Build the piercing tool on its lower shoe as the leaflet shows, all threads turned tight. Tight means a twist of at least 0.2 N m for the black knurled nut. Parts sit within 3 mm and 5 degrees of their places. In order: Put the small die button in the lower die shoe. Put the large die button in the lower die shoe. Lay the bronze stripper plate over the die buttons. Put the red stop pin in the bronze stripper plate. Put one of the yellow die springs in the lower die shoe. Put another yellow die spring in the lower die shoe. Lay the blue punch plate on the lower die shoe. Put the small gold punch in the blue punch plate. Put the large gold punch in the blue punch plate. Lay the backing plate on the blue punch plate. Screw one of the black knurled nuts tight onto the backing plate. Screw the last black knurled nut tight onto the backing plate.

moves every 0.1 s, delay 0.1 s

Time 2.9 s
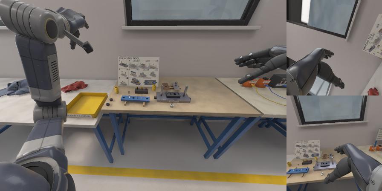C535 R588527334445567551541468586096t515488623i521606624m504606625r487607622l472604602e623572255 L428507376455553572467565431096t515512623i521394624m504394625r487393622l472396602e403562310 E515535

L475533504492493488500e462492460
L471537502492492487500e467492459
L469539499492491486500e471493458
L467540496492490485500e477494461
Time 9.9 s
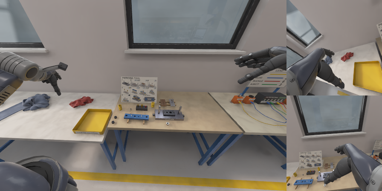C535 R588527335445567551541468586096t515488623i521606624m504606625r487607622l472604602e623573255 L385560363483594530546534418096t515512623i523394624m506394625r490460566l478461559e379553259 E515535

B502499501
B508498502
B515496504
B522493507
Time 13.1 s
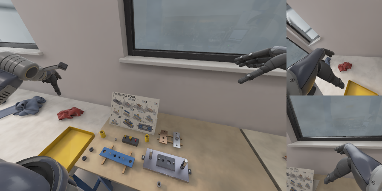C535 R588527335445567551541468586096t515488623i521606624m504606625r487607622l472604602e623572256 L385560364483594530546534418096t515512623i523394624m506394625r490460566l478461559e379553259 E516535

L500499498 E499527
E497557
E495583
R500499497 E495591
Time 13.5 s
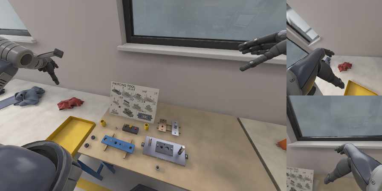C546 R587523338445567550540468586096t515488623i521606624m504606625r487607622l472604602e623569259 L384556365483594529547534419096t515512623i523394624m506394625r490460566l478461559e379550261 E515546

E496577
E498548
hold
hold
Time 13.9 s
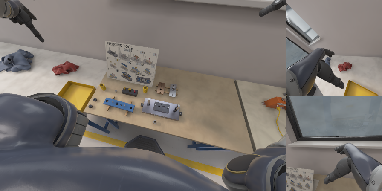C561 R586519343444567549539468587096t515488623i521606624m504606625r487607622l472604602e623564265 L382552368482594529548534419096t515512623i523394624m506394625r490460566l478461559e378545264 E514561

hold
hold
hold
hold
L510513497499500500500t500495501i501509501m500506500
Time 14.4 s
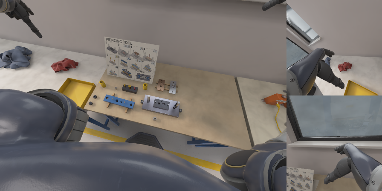C562 R586519343444567549539468587096t515488623i521606624m504606625r487607622l472604602e623564265 L382552368482594529548534419096t515512623i523394624m506394625r490460566l478461559e378545264 E514562

L521528495499499499500t500488501i501515501m500512500
L529539494499499499500t500488501i500514500m500512500e499513501
L533545494499499499500t500487500i500511500m500512500
L535548493499499499500t500488500i500512500m500512500
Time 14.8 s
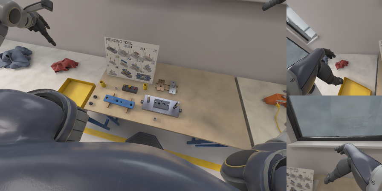C562 R586519343444567549539468587096t515488623i521606624m504606625r487607622l472604602e623564265 L394568366483595527549532419074t515499624i524411625m506407625r490460566l478461559e378551265 E514562

L536549493500499498500t500487500i500513500m500512500e501524510
L535549493501498499500t500487500i500512500m500512500e502523512
L535548493501498499500t500489500i500505500m500512500e504524516
L535548493t500492500i500504500m500505500e506526518
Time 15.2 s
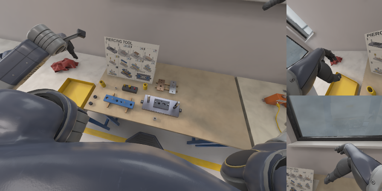C562 R586519343444567549539468587096t515488623i521606624m504606625r487607622l472604602e622564265 L409590364484595528552532421044t515483624i524425625m506423625r490460566l478461559e379562270 E514562

L536549493500499498500t500498500m500505500e508529520
L536548493498498497500t500502500i500501500m500501500e510529523
L534548493496498497500t500495499i500504499m500505499r500500499e513527525
L533549494494499496500t500498500i500501500m501501500e515526524
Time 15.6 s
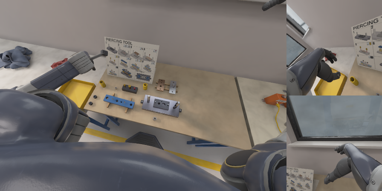C562 R586519343444567549539468587096t515488623i521606624m504606625r487607622l472604602e622564265 L425611361487596526555528421038t515481624i524428625m506427625r490460566l478461559e383574279 E514562

L533550495492499495500t500493499i500503500m500503499e517526523
L531551496490499494500t500501500i500499500m500499500e519525522
L527551496488499494500i500499500e519524519
L521551496488499494500e518522514
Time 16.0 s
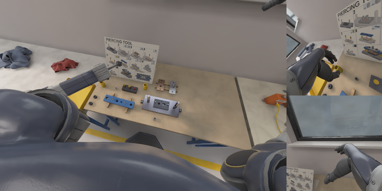C562 R586519343444567549539468586096t515488623i521606624m504606625r487607622l472604602e622564265 L439634359495599511558512419034t515478624i524429625m506428625r490460566l478461559e391585288 E514562

L515549498489499495500e515519509
L508537499493499497500r500500501e511514504
L503524499e506509500
L500513498500500499500e502504499
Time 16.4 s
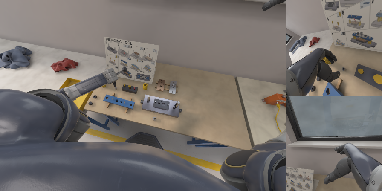C562 R586519343444567549539468587096t515488623i521606624m504606625r487607622l472604602e622564265 L443651358499600500559500419036t515479624i524428625m506428625r490460566l478461559e396592290 E514562

L500507499e501502499
Le501501500
L500500499
hold
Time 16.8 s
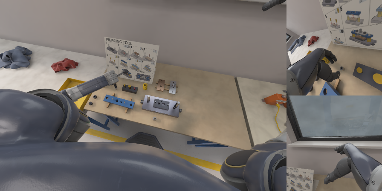C562 R586519343444567549539468587096t515488623i521606624m504606625r487607622l472604602e622564265 L443653358500600500559500419036t515479624i524428625m506428625r490460566l478461559e396592289 E514562

hold
hold
hold
L499499499
hold
L499500499
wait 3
L501509500t500496500i500504500m500504500
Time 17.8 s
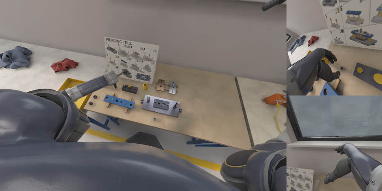C562 R586519343444567549539468587096t515488623i521606624m504606625r487607622l472604602e622564265 L443653358500600500559500419036t515479624i524428625m506428625r490460566l478461559e396592289 E514562

L502519500
L501523500t500496500i500504500m500504500
L501522499t500497500i500504500m500504500
L500518499t500497500i500504500m500504500
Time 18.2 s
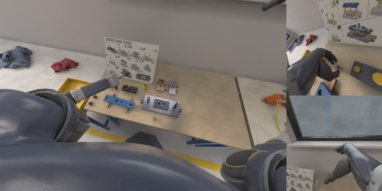C562 R586519343444567549539468587096t515488623i521606624m504606625r487607622l472604602e622564265 L443662359500600500559500419027t515474624i524433625m506433625r490460566l478461559e398596288 E514562

L500512499t500497500i500504500m500504500e502502503
L500506499t500497500i500504500m500504500e501499504
L500501499t500497500i500504500m500504500e501500502
Lt500497500i500504500m500504500
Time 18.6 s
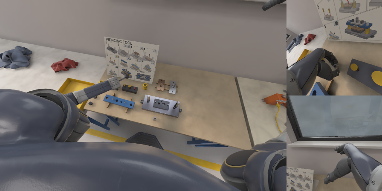C562 R586519343444567549539468587096t515488623i521606624m504606625r487607622l472604602e622564265 L444665359500600500559500419018t515471624i524438625m506438625r490460566l478461559e399596289 E514562

Lt500497500i500504500m500504500
Lt500496500i500504500m500504500
Li500505500m500504500
Lt499496500i500505500m500504500
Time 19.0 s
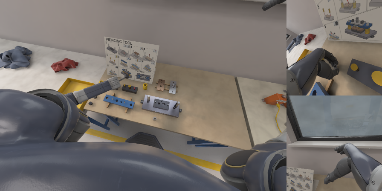C562 R586519343444567549539468587096t515488623i521606624m504606625r487607622l472604602e622564265 L444665359500600500559500419011t516468624i524442626m506442625r490460566l478461559e399596289 E514562

Lt500498500i499501500m500501500
Lt500493498i499502499m500502499r500500498l501500499
Lt501488496i499504498m500504497r500500497l501500497
Lt501487496m500505497
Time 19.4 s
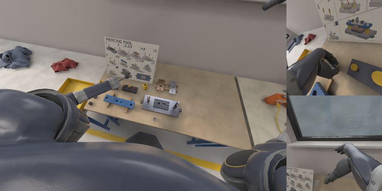C562 R586519343444567549539468587096t515488623i521606624m504606625r487607622l472604602e622564265 L444665359500600500559500419008t515466624i524443626m506443625r490460565l479461558e399596289 E514562

Lt501487496i499507498m500507497r500500497l501500497
Lr500500497
Ll500500498
Lr500500497l500500498
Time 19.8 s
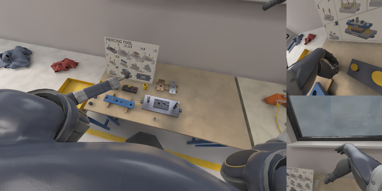C562 R586519343444567549539468587096t515488623i521606624m504606625r487607622l472604602e622564265 L444665359500600500559500419007t515466624i524444626m506443625r490460561l479460554e399596289 E514562

hold
Lr500499497l500499498
R500502498 L500496499500501500500
R502515495500501498500 L501481499502502499500
R506531492499501495500 L504464499505504498500r500499498l500499498
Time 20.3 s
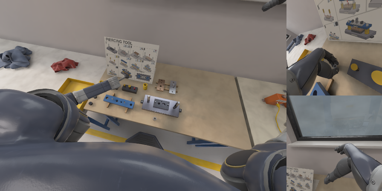C562 R586522343445567550539468586096t515488623i521606624m504606625r487607622l472604602e622566264 L444662359501600501558501419007t515466624i524444626m506443625r490459558l478459552e398595288 E514562

R508544488498501491500 L515452498509507497500e490487498
R509552486497502488500 L528450498512510497500e494489503
R509556485496503486500 L543460499513512497500m499507497r499499499e504498511
R509557486495503485500 L555473500513513497500e515506519
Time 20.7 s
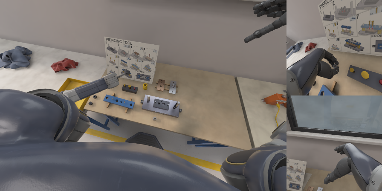C562 R590544338459577548536465586096t515488623i521606624m504606625r487607622l472604602e621581255 L456642359506598517547512412007t515466624i524444626m506443625r490458556l478459551e395592289 E514562

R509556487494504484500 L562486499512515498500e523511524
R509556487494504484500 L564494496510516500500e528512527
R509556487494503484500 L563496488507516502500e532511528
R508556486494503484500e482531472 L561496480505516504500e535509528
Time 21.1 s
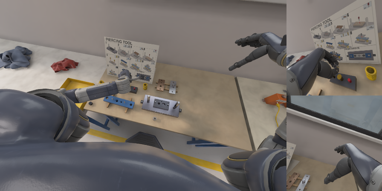C562 R595569332481588543533464587096t515488623i521606624m504606625r487607622l472604602e616596243 L483638358511595529525525407007t515466624i524444626m506443625r490458556l478459551e407596300 E514562

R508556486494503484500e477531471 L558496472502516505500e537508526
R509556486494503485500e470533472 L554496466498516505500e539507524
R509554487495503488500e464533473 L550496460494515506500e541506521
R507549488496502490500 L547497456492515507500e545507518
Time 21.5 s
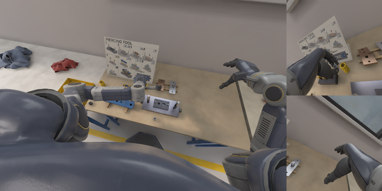C562 R600594327503593536529465589096t515488623i521606624m504606625r487607622l472604602e602611230 L507636344510597524501524403007t516465624i524445625m506443625r490458556l478459551e424600311 E514562

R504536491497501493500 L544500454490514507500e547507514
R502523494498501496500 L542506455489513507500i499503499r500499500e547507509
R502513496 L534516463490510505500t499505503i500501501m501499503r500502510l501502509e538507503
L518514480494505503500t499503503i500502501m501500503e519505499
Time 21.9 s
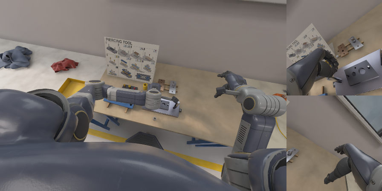C562 R602606324510594533528465590096t515488623i521606624m504606625r487607622l472604602e591618224 L525640325503600508481508402000t516458622i523448625m506448624r490458558l478459553e443603316 E514562

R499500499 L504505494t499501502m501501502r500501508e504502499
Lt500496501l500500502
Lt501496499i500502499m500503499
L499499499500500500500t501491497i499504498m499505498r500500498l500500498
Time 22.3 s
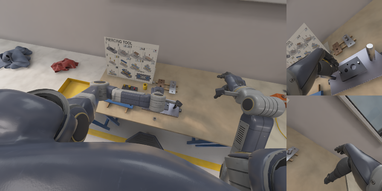C562 R602606324510594533528466590096t515488623i521606624m504606625r487607622l472604602e591618224 L526641323502600506480506402000t515459625i524449626m507449626r490460566l479461560e445603315 E514562

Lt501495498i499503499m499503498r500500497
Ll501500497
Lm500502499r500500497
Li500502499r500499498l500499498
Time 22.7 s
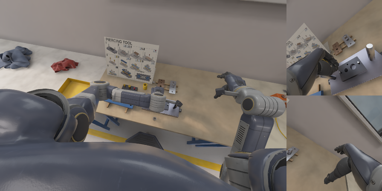C562 R602606324510594533528466590096t515488623i521606624m504606625r487607622l472604602e591618224 L526641323501600506479506402000t515459624i523450625m506450625r490460562l479461556e445603315 E514562

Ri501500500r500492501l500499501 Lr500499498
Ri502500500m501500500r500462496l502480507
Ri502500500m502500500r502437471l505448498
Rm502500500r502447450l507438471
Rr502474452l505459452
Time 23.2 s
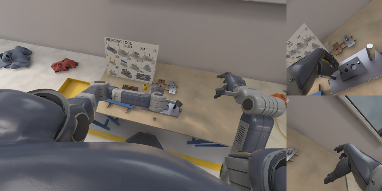C562 R602606324510594533528466590096t515488623i523605624m505606625r488552606l475565607e591618224 L526641323502600506479506402000t515459624i524450625m506450625r490459561l478460555e445603315 E514562

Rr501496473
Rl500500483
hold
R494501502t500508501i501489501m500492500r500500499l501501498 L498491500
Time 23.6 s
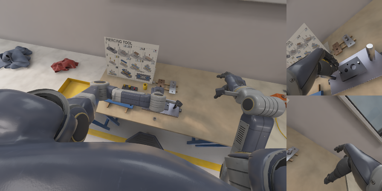C562 R602606324510594533528466590096t515488623i523606624m506606625r490540567l478538561e591618224 L526641323502600506479506402000t515459624i524450625m506450625r490459561l478460555e445603315 E514562

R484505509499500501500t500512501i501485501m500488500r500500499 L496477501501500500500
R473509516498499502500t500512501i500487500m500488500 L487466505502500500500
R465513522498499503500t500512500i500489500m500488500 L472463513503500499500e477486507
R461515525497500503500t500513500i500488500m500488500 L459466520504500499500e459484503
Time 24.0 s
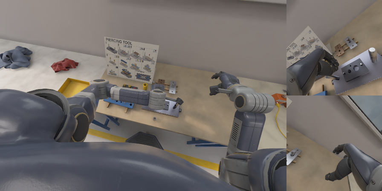C562 R594609329507595531528468590077t515500624i524590625m506594625r490540566l479539560e590619230 L522630325502600508479508402000t515459624i524450625m506450625r490459561l478460555e440600318 E514562

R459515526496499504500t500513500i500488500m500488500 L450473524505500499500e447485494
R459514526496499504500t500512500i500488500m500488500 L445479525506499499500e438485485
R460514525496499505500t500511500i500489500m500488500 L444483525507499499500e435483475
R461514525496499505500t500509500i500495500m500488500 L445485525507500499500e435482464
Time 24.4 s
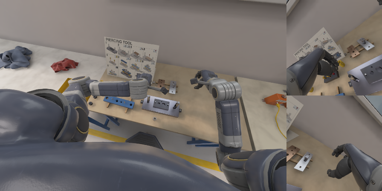C562 R577616340501597525529475593046t515516624i524575625m506578625r490540566l479539560e593617244 L501619336504599516480517403000t515459624i524450625m506450625r490459561l478460555e415593311 E514562

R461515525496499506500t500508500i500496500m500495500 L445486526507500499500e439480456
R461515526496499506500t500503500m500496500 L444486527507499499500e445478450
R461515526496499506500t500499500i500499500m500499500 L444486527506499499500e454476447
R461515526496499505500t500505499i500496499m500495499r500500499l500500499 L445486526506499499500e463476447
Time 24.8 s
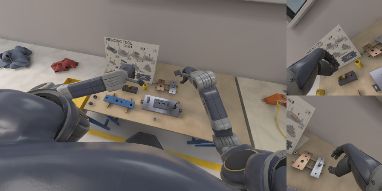C562 R560623352492598518529485594031t515524624i524569625m506570625r490540566l479539560e592613259 L477613349505596526481527405000t515459624i524450625m506450625r490459561l478460555e391583290 E514562

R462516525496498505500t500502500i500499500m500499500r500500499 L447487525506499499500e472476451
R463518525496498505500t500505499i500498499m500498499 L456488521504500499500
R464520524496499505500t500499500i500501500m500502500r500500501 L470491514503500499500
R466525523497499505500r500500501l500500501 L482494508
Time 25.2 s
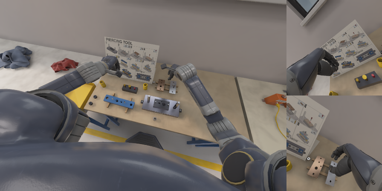C562 R543631363485598511528494596026t515527624i524567625m506567625r490540565l479539559e586609273 L457608359506594533482533407000t515459624i524450625m506450625r490459561l478460555e382574273 E514562

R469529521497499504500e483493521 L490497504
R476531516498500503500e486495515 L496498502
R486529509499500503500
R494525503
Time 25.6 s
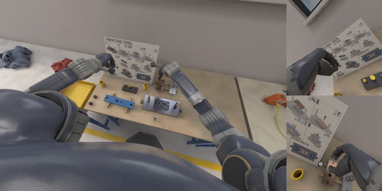C562 R530644371480598506527500596029t515525624i524568625m506569625r490540566l479539560e580607280 L453607361507594533482534408000t515459624i524450625m506450625r490459561l478460555e382573271 E514562

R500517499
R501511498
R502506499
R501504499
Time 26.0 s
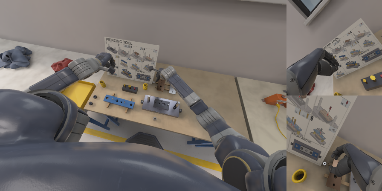C562 R529651372478597506527500596029t515525624i524568625m506569625r490540566l479539560e578609279 L453607361506594534482534408000t515459624i524450625m506450625r490459561l478460555e382573271 E514562

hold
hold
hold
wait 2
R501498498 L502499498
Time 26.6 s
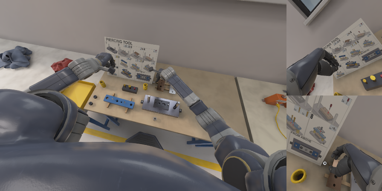C562 R529652372478597506527500596029t515525624i524568625m506569625r490540566l479539560e578609278 L453607361506594533482534408000t515459624i524450625m506450625r490459561l478460555e382573271 E514562

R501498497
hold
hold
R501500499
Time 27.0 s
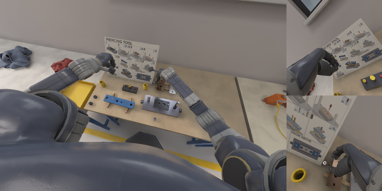C562 R529651372478597506527500596029t515525624i524568625m506569625r490540566l479539560e579609278 L453607361507594533482534408000t515459624i524450625m506450625r490459561l478460555e382573272 E514562

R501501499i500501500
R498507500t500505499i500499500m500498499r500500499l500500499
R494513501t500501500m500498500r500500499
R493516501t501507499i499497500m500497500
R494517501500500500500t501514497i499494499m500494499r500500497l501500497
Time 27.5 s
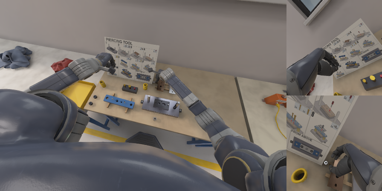C562 R527656372478597506527500596025t515527624i524567625m506567625r490540566l478539559e576610278 L453607361506594533482534408000t515459624i524450625m506450625r490459561l478460555e382573272 E514562

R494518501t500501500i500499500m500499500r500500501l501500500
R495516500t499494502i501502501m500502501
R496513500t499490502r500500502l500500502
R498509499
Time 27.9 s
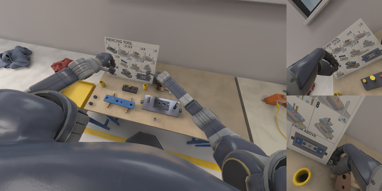C562 R525663373479598506527500596022t515529624i524566625m506566625r490540566l479539559e574610279 L453607361506594533482534408000t515459624i524450625m506450625r490459561l478460555e382573272 E514562

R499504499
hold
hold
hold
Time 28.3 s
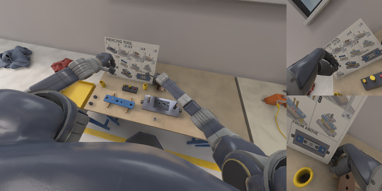C562 R524665373479597506527500596026t515526624i524567626m506567625r490540566l479539560e573610279 L453607361506594533482534408000t515459624i524450625m506450625r490459561l478460555e382573272 E514562

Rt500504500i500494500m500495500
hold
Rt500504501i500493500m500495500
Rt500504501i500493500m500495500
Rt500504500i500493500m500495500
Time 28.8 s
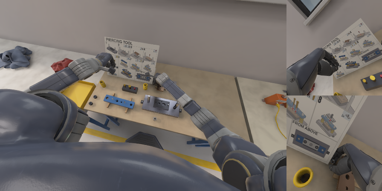C562 R524665373479597506527500596015t515531625i524559626m506561626r490540566l479539560e573610279 L453607361506594533482534408000t515459624i524450625m506450625r490459561l478460555e382573272 E514562

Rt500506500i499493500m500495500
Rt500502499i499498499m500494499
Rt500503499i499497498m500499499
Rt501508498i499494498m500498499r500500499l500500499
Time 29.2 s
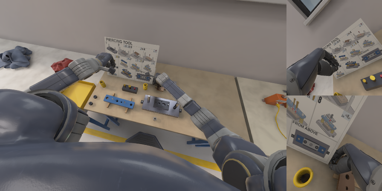C562 R524665373479597506527500596010t514531625i524556626m506556626r490540566l479539560e573610279 L453607361506594533482534408000t515459624i524450625m506450625r490459561l478460555e382573272 E514562

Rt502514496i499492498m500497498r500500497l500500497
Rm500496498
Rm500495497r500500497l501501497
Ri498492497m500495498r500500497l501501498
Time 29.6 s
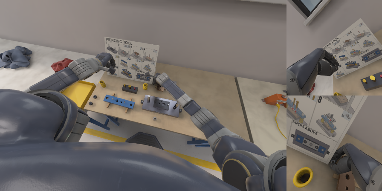C562 R524665373479598506527500596008t515534624i525555626m506557625r490540563l479540556e573610279 L453607361506594533482534408000t515459624i524450625m506450625r490459561l478460555e382573272 E514562

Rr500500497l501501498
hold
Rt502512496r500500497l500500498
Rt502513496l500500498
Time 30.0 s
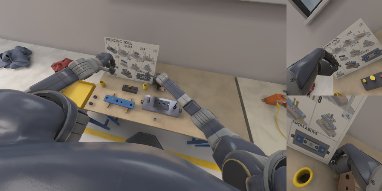C562 R524665373479597506527500596007t514534624i525555626m506557625r490540560l479541554e573610279 L453607361506594533482534408000t515459624i524450625m506450625r490459561l478460555e382573272 E514562

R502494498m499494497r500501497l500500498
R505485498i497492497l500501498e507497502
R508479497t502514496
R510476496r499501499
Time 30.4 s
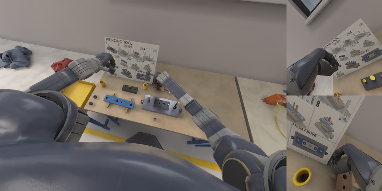C562 R526660373479598506527500596007t514534624i524555626m506557625r490541557l478541552e576610279 L453607361507594533482534408000t515459624i524450625m506450625r490459561l478460555e382573272 E514562

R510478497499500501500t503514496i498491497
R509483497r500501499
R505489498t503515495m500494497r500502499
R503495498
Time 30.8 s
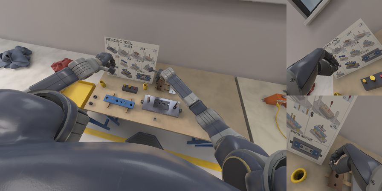C562 R529653372478597505527501596007t514534624i525555626m506557625r490542556l478542551e578609278 L453607361506594533482534408000t515459624i524450625m506450625r490459561l478460555e382573272 E514562

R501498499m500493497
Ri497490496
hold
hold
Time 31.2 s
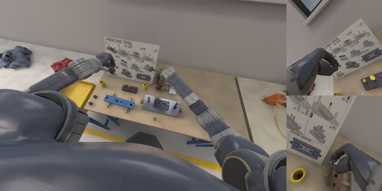C562 R529652372478597505527501596007t514534624i525554626m506557625r490543556l478542551e578609278 L453607361506594533482534408000t515459624i524450625m506450625r490459561l478460555e382573272 E514562

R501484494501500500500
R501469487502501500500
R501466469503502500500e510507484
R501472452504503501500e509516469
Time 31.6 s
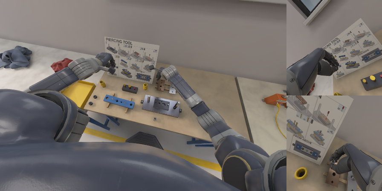C562 R529642366478597508528499596007t514534624i525554626m506557625r490543556l478542551e581611274 L453607361507594533482534408000t515459624i524450625m506450625r490459561l478460555e382573271 E514562

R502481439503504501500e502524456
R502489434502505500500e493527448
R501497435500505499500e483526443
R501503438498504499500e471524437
